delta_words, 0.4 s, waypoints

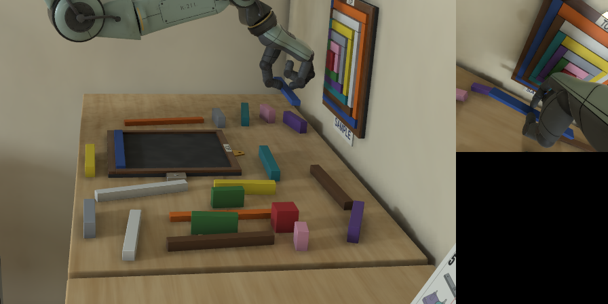R 152 414 1626, -1 99 13, 100 0 9, 6, tips 23 37 129, 25 70 131, 8 54 76, -14 51 67. Base. Camera 542, 1 33 94, 100 -5 0

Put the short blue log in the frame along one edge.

R left 78 down 27 away 7 cw 27 close 6t501508496i501492496m500499501r500500500
